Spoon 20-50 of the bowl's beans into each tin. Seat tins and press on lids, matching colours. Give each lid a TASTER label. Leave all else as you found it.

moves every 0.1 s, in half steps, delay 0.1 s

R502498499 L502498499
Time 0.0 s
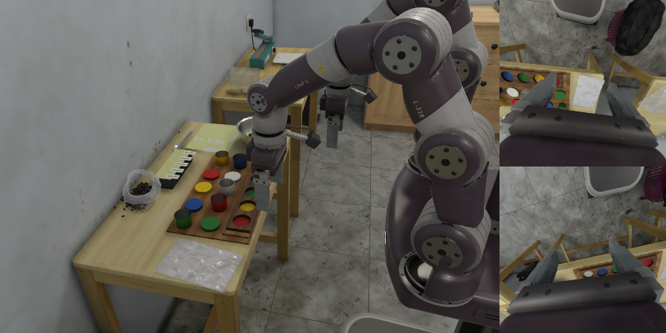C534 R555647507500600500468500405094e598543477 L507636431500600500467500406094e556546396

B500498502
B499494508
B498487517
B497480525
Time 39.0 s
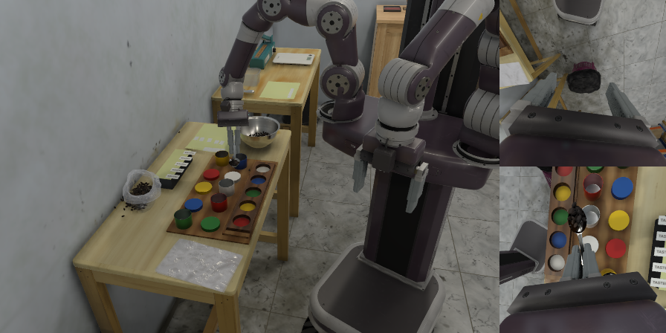C534 R481667518503588454400501494009e516558534 L559623408500600500578500437094e610531442

hold
hold
hold
hold
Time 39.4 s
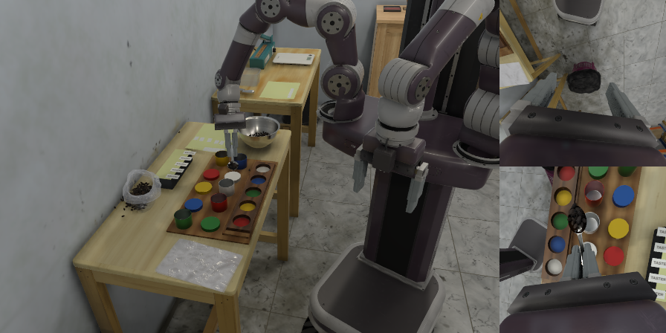C534 R480667518503588453400500493009e516558533 L559622408500600500578500437094e610531442

R491504505515500500500
R480512508530502501500
R475516506539502503500
R478514503539500503500
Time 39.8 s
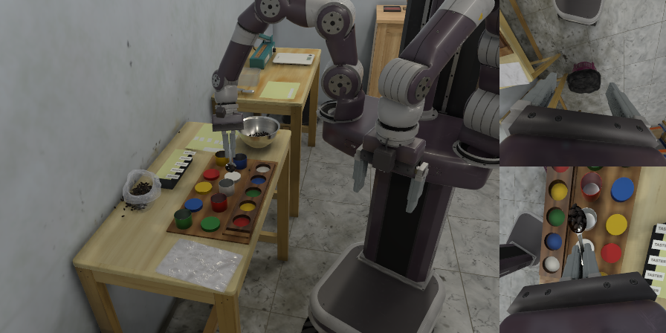C534 R477669519502594467400501494009e514557529 L559622408500600500578500437094e610531442

R487510500539498503500
R494506495537494503500
R495500491535488504500
R493496492533482505500
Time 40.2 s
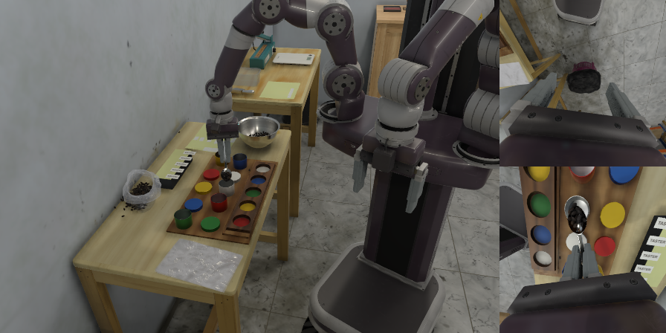C534 R474671518501600497401500489009e512555519 L559622408500600500578500437094e610531442

R491492492533480507500
R491488492531480507500
R493486492532480509500
R495484489532480509500
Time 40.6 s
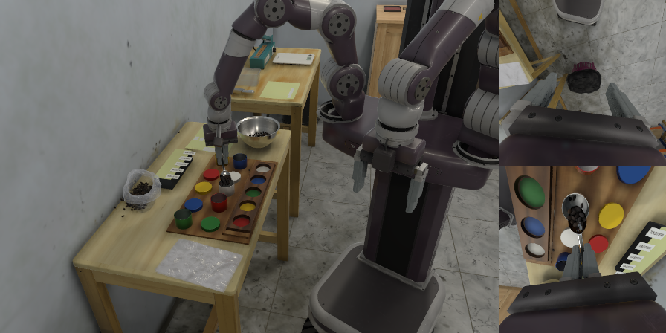C534 R472670516494598521404500474009e514555511 L559623408500600500578500437094e610531442

R496484489530480510500
R496484487529478512500
R498486486529478514500
R500484485529480514500
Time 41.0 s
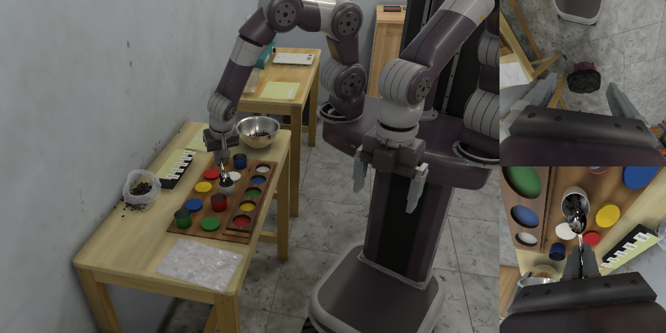C534 R471667513483591538408499460009e518557503 L559623408500600500578500437094e610531442

R502484485527480515500
R501486483527480515500
R504486484526480515500
R504480486521484513500
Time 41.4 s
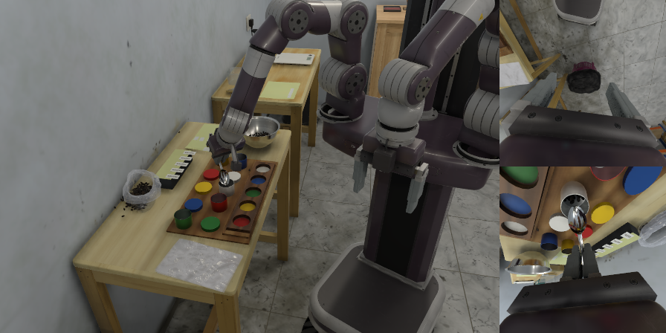C534 R471664509464577553417500445009e523560497 L559623408500600500578500437094e610531442

R505462496511492507500
R505446509500502500500
R507450536493516498500
R512464559491530499500
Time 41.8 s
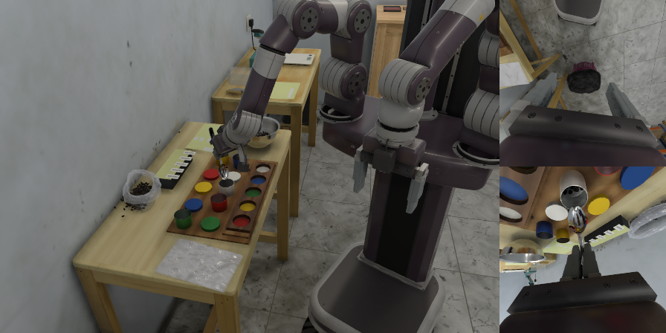C534 R471655510461574555418499443009e528555499 L560623408500600500578500437094e610531442

R517478570491536499500e493474531 Le500502500
R520488571491538499500e488480529 Le500504500
R519492569492538500500
R519492569492538500500
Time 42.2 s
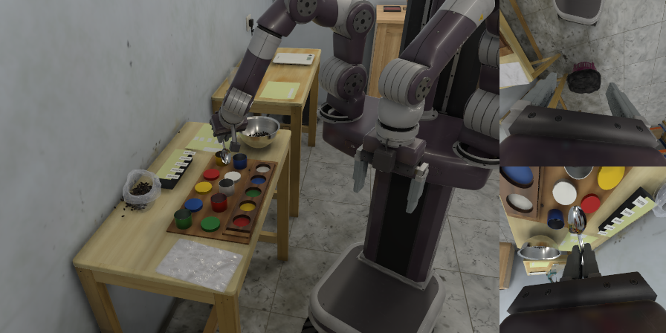C534 R474652525477578558406497467009e527550507 L560623408500600500578500437094e610532442

R521492569492538500500
R523492568494538500500
R522492566494538500500
R522492564492538500500
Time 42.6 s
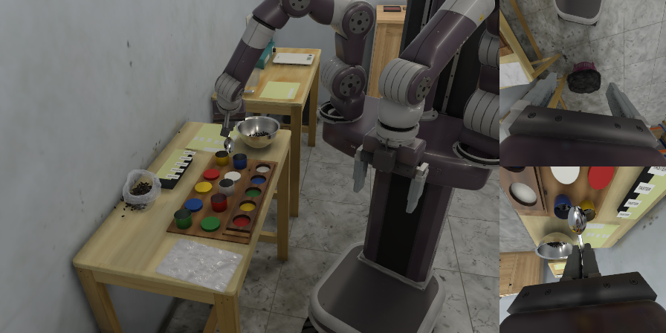C534 R478650540493582557400495495009e525549514 L560622408500600500578500437094e610532442

R523492562492538500500
R523494562492536500500
R521492563492536500500
R523492560492538500500
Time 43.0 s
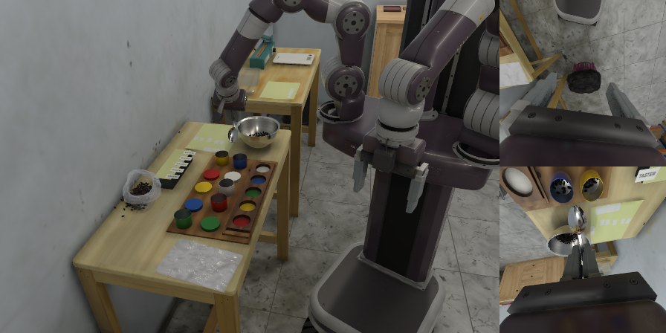C534 R483649553508586551403496523009e524548522 L560622408500600500578500437094e610532442

R524492558492538500500
R524494558494536500500
R530496556494536500500
R537498552492536502500
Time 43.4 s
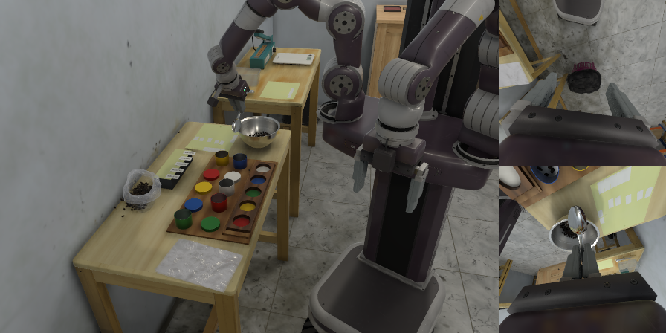C534 R487648566522589541413498550009e523548530 L559622408500600500578500437094e610532442

R544502547493536504500e502494539 Le500502500
R553508544493536504500e507494538
R559512536493534504500e516498533
R559512528495530504500e521500527
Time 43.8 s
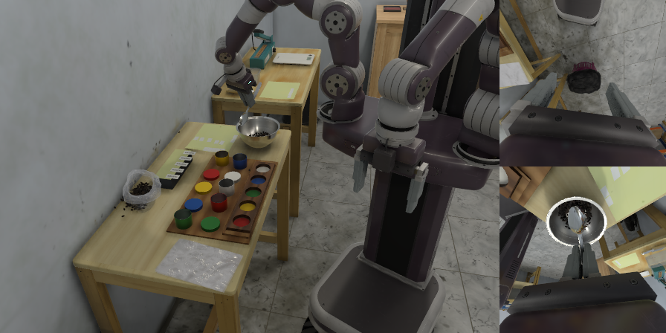C534 R499650577529592526433500574009e525548538 L559622408500600500578500437094e610532442

R538506515499518502500e513500515
Re506500505
R502498499500500500500
hold
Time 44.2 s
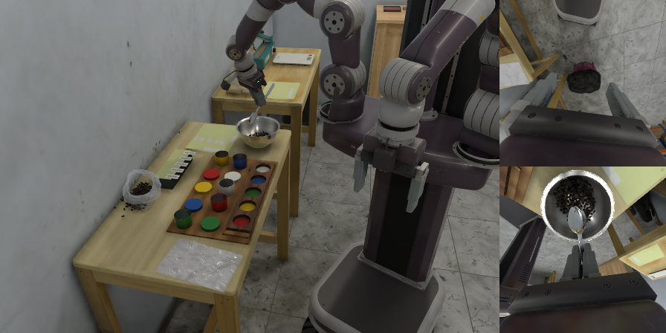C534 R504651580530593523439500579009e527548540 L560622408500600500578500437094e610532442

hold
hold
R516512512505500494500
R532530524509500489500
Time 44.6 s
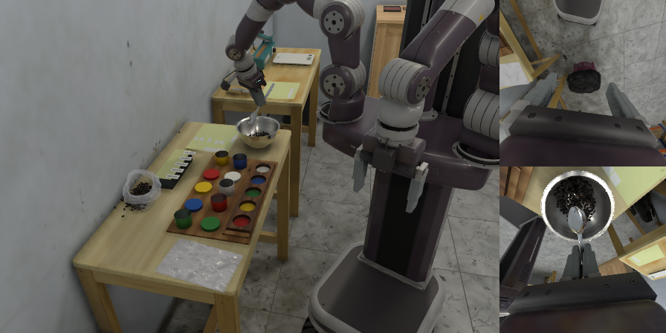C534 R505652581531592524439500579009e526548541 L560622408500600500578500437094e610532442

R541542531512500486500
R541548531514500485500
R527556521512498486500
R511560509511498488500
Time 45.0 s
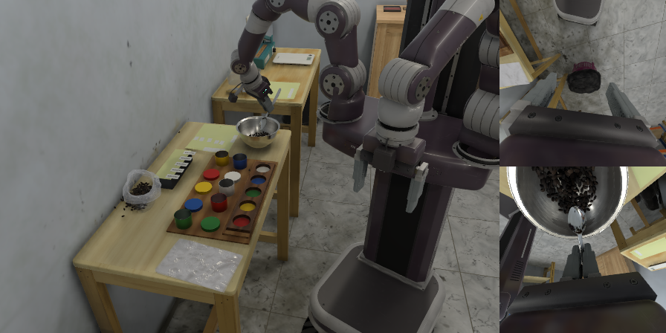C534 R512665587542585532439501579009e521557546 L560622408500600500578500437094e610532442

R499552498
R493538492499500502500
R488522487491500513500
R487512485487500519500
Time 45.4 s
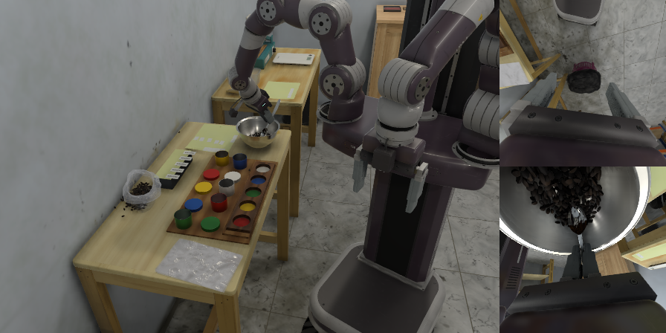C534 R511672585540586531439500579009e517563547 L559622408500600500578500437094e610532442

R488512487480500525500
R486516488477500528500
R486512488479500527500
R486508488480500525500
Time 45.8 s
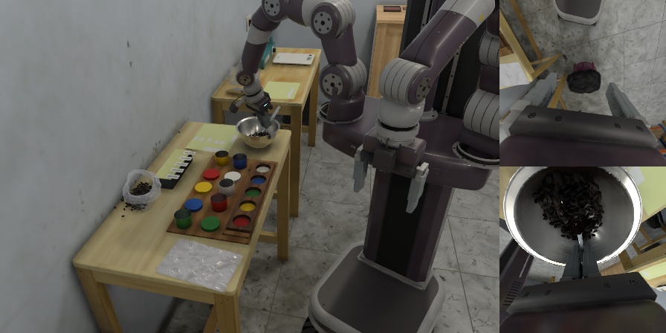C534 R507676582521596516439500579009e521560550 L560622408500600500578500437094e610532442

R486502488480500525500
R488496489479500527500
R493492490479500527500
R493490492480500525500
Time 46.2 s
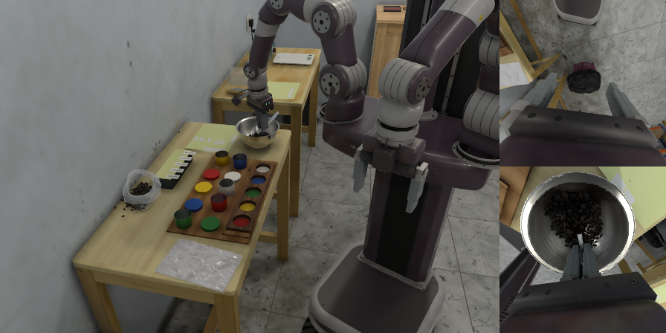C534 R505675580504600503439500579009e526557555 L560622408500600500578500437094e610532442

R494486495480500525500
R497484497481498527500
R499484496481498527500
R499484498480500525500
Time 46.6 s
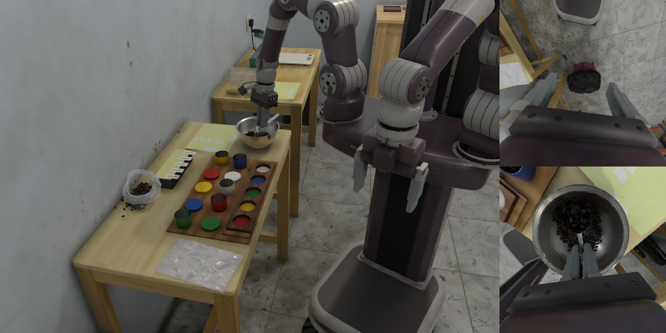C534 R504673580485598489439500579009e533556558 L560622408500600500578500437094e610532442

R501480502482500524500
R505478503484500522500
R510476505482500522500
R512474507482498524500
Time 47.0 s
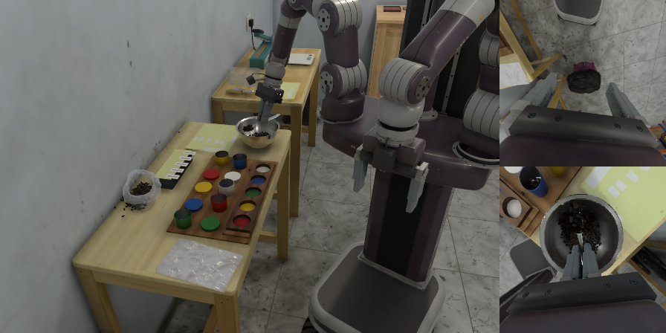C534 R505668581469592476439500579009e540557561 L560622408500600500578500437094e610532442

R509476503481498527500
R503480495479496527500
R490490467486484517500
R477498438495472506500
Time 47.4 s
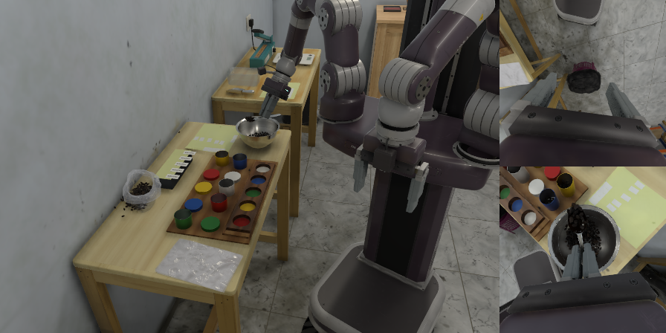C534 R505665579456581462434499575009e544559565 L560622408500600500578500437094e610532442

R469500420502464501500
R467500412504462499500
R466500410504462499500
R464500411504460499500
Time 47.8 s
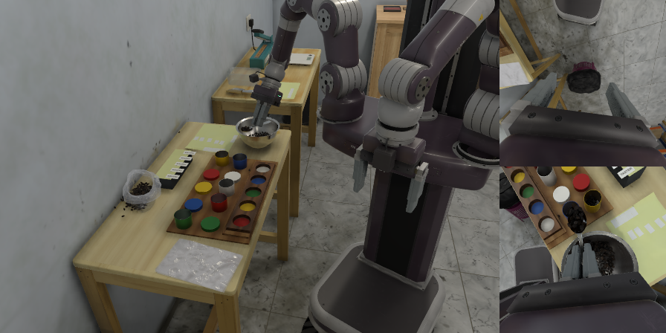C534 R496665558470583453414498551009e535557558 L560622408500600500578500437094e610532442

R464500409504460499500
R463500407506462498500
R462500405506462498500
R461500401504462499500
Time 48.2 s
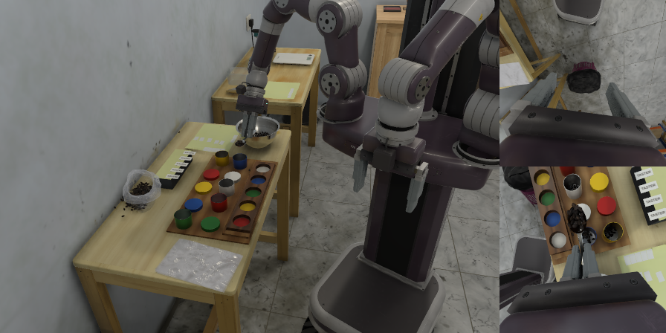C534 R489666540484585450404498527009e525556548 L560622408500600500578500437094e610532442

R459500402504462499500
R459500402504462501500
R460500397504462501500
R460500397504462499500
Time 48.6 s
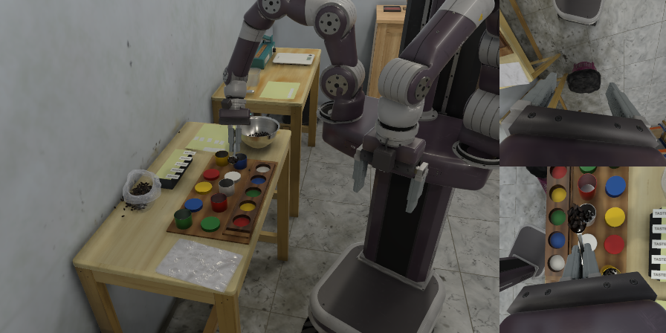C534 R480666519500587451400499499009e515557535 L559622408500600500578500437094e610532442

R461498399504464499500
R466498410502470499500
R479498444501482502500
R494498479501492502500
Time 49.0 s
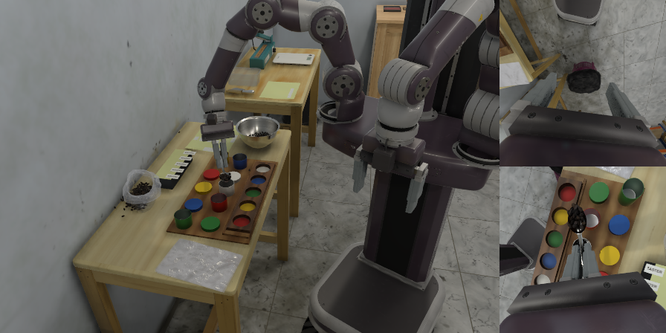C534 R473667501511588455403500477009e507560524 L559623408500600500578500437094e610532442

hold
hold
hold
hold
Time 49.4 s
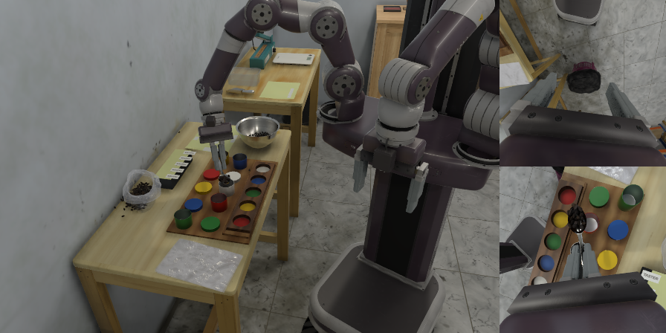C534 R473667500511588455403500476009e507560523 L559622408500600500578500437094e610532442

R488506502516502504500
R478514503531502507500
R477514501538500509500
R480514498539498511500
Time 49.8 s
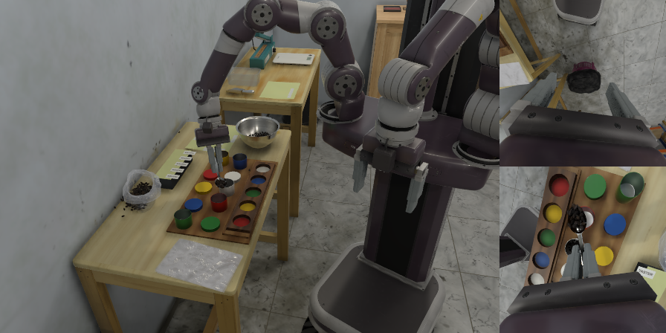C534 R468670501507597476403501476009e507559518 L559623408500600500578500437094e610532442

R488510495539496511500
R496506493537492512500
R495498491535486512500
R495494489533480511500
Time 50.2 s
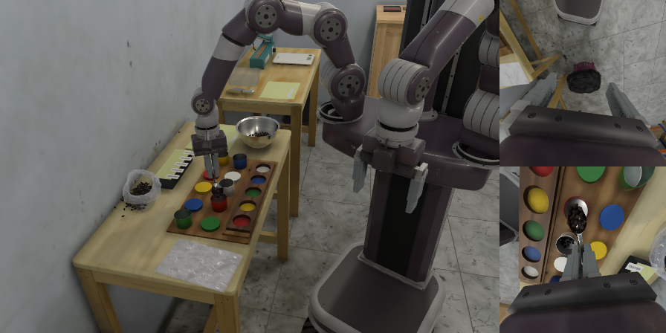C534 R466671499499600503405500468009e507558508 L559623408500600500578500437094e610532442

R495490489533478513500
R493486490531478513500
R495484489530480516500
R496484487530480516500
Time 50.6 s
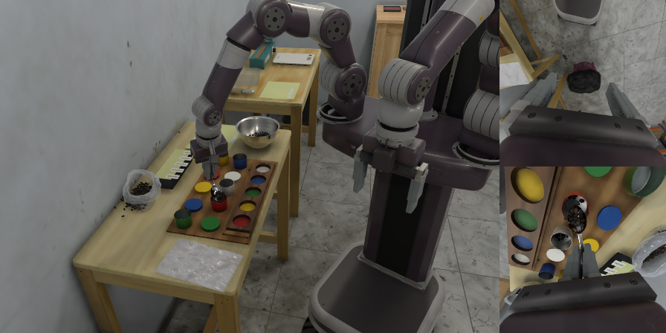C534 R465669496488597522411499454009e511558499 L559623408500600500578500437094e610532442

R497482484531478518500
R500484485529478518500
R504484484527478519500
R503484482527478521500
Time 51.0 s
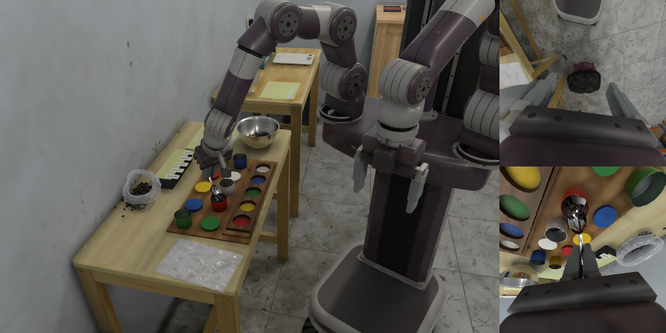C534 R464666492468586540421499438009e516559492 L560623408500600500578500437094e610532442

R505484482528478523500
R507484483524480522500
R505474488517484514500
R504460499508492506500
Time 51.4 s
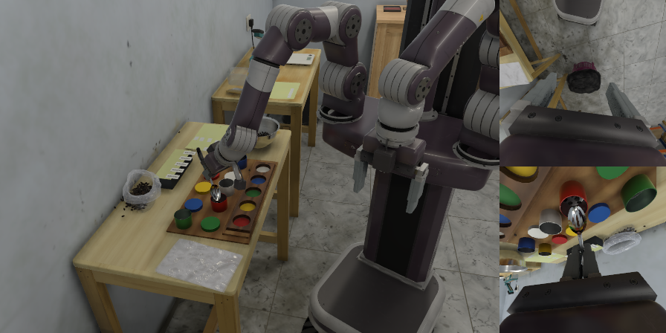C534 R465661489452574547430500428009e522561487 L560623408500600500578500437094e610532442

R506450521501506502500
R510448545495518497500
R515464569493530496500
R519482582491538499500
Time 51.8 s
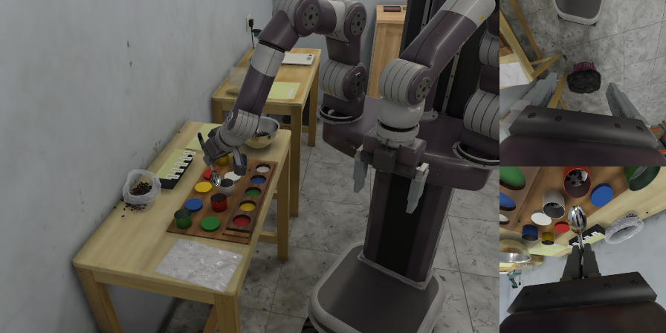C534 R467652500460576551420498440009e525554493 L560622408500600500578500437094e610532442

R522490585492540500500
R524492585494540500500
R524494585493540498500
R523494583491542499500
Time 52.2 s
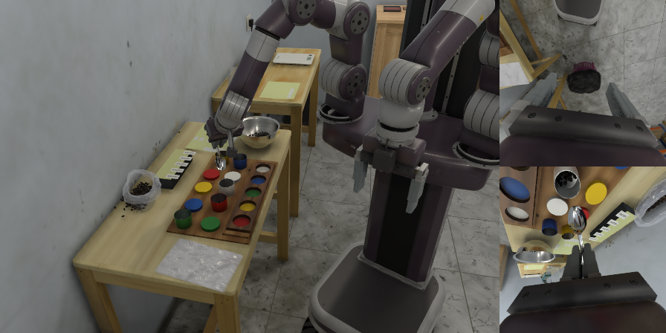C534 R471651516474579555407495462009e525551502 L560623408500600500578500437094e610532442

R525494582491542499500
R527492582494540500500
R527492582494540500500
R527494580492540500500
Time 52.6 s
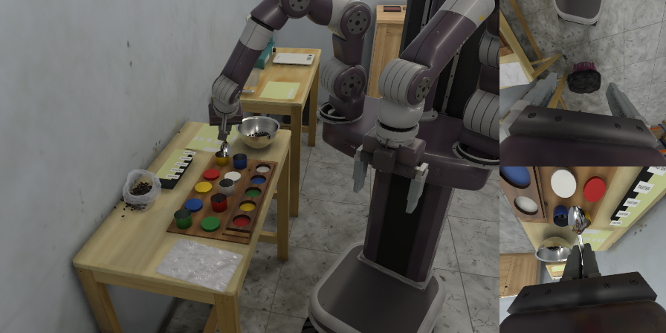C534 R476650533491583555400494492009e525548511 L560623408500600500578500437094e610532442

R528494577491540499500
R528494577493540498500
R527494575494540500500
R527492573494540500500
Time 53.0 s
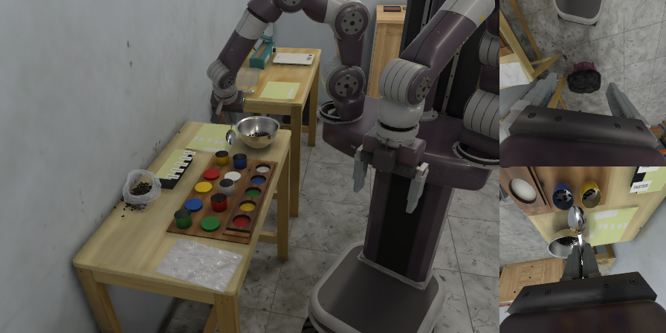C534 R481649550508586550403496522009e523548519 L559623408500600500578500437094e610532442

R528492571492540500500
R528494571491540499500
R531496568494540500500
R537498566494540500500
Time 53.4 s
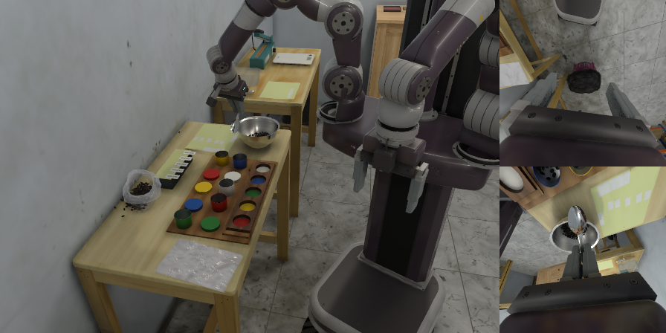C534 R488648567523589539416498554009e522548529 L559622408500600500578500437094e610532442

R547502559492540502500
R558508551493540504500
R563512543494536506500
R562514533494532506500
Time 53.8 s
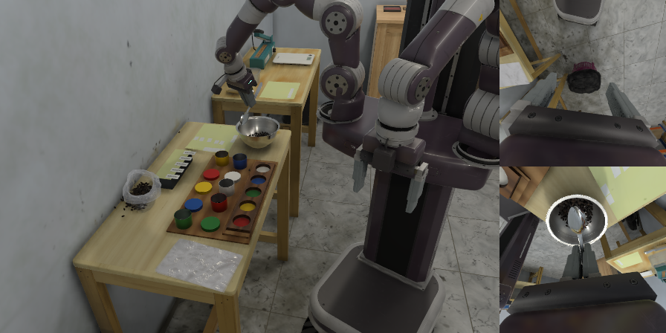C534 R500650578529592526434500575009e525548537 L560622408500600500578500437094e610532442

R539508519497520503500
R514502506
hold
hold
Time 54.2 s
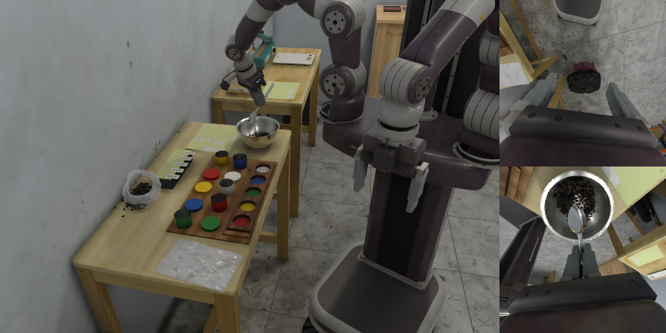C534 R503651579530593523438500579009e527548540 L559622408500600500578500437094e610532442

R502498499
hold
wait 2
R522514504505500494500
R545532509509500489500
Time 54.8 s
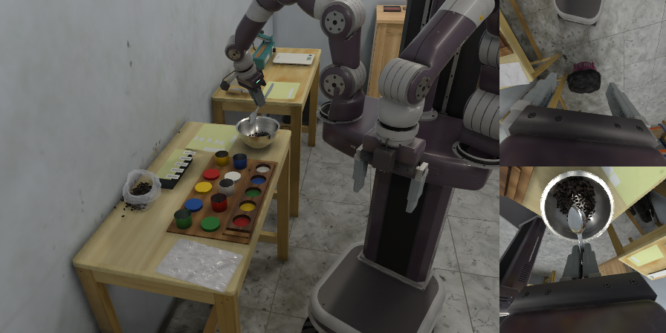C534 R505653580531592524438500579009e527549540 L560622408500600500578500437094e610532442

R557544514512500486500
R556550512516500483500
R533556505517500480500
R507558496515498481500
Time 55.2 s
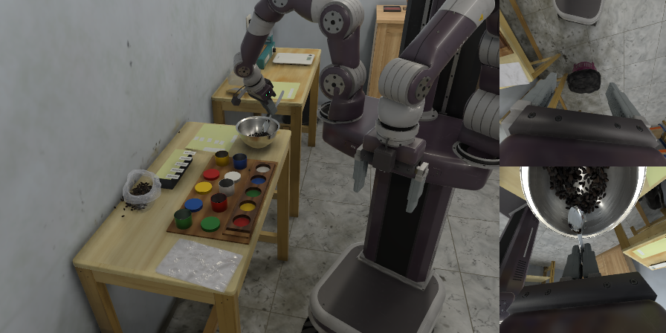C534 R515664582543584533439500579009e522557543 L560622408500600500578500437094e610532442

R493546492506498494500
R491532490496500507500
R488520487488500516500
R481512487484500522500
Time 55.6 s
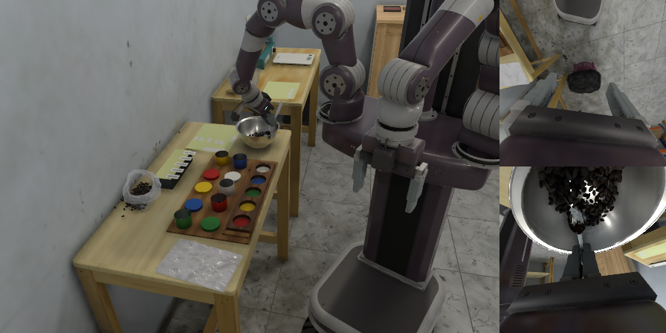C534 R512673580540586531438500579009e518562544 L560622408500600500578500437094e610532442

R482512489479500527500
R485512492475500533500
R488508493473500533500
R488502493473500533500
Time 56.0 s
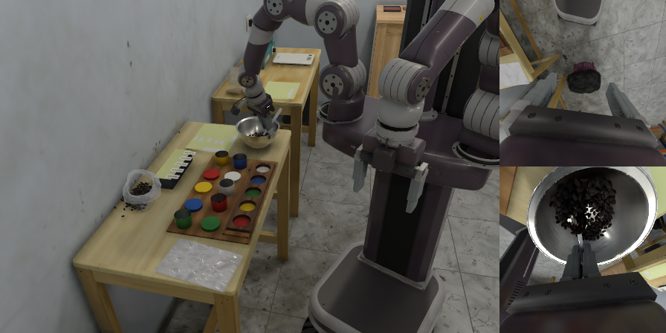C534 R509675578521596516438500579009e523558548 L559622408500600500578500437094e610532442

R488498493473500533500
R488494495475500533500
R491490499480500529500
R493488498480500525500
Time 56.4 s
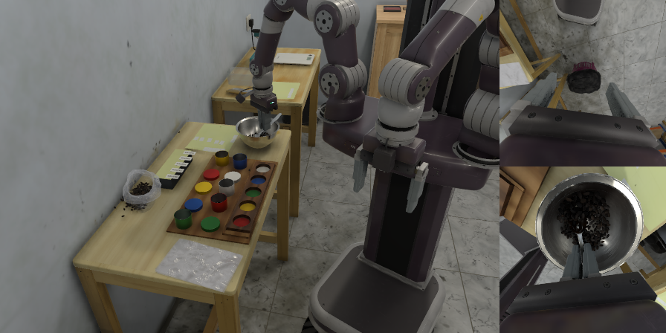C534 R506674577496600497438500579009e529555554 L560622408500600500578500437094e610532442

R495486497479500525500
R496484499478498530500
R498482501480498529500
R502480501480500525500
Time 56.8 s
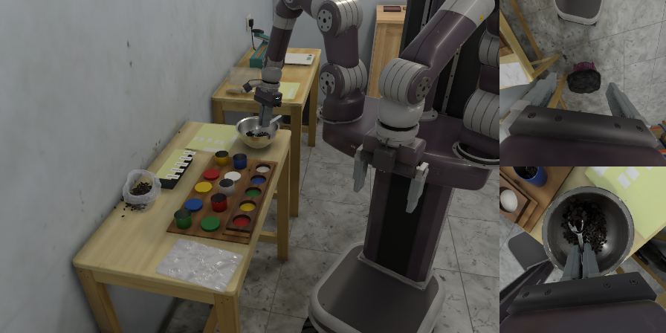C534 R505671578478596483438500579009e537555558 L560622408500600500578500437094e610532442

R507476504482500524500
R511472507480500525500
R510472505477498528500
R503480495478496530500
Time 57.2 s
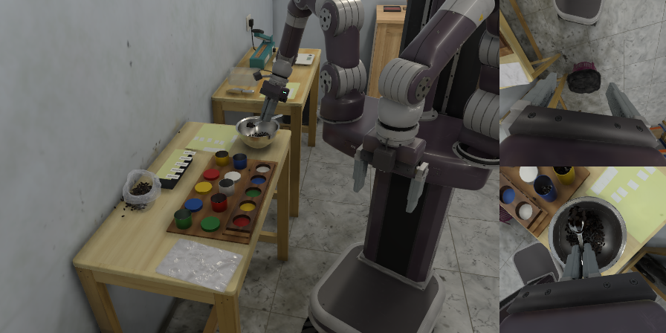C534 R507665579458585467438500578009e544557562 L560622408500600500578500437094e610532442

R481490464487484519500
R458496431496472507500
R446500412502466501500
R442500407504464499500
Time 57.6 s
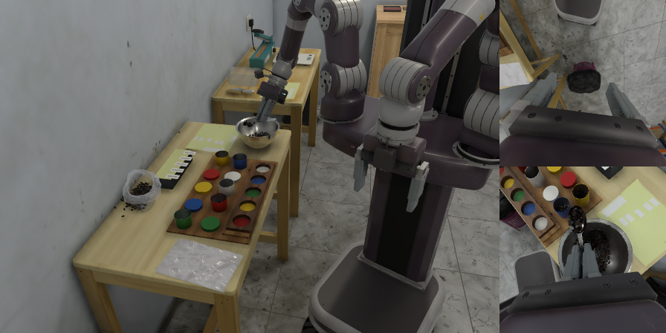C534 R499665567461581457425499566009e539558560 L560622408500600500578500437094e610532442

R443500409504464499500
R442500407504466499500
R442500405504466499500
R439500404504464499500
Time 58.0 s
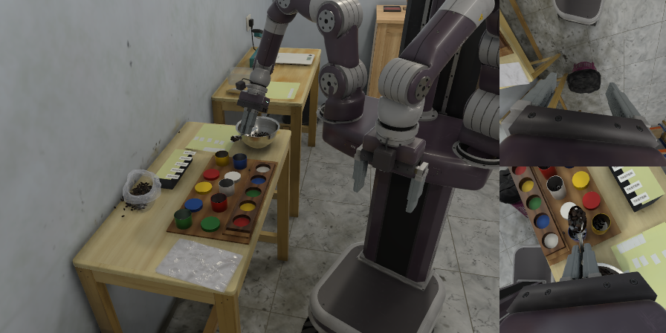C534 R486665547475584451410498544009e527557551 L560622408500600500578500437094e610532442

R438500402504464501500
R438500402504464501500
R438498400504464499500
R437498398504466499500
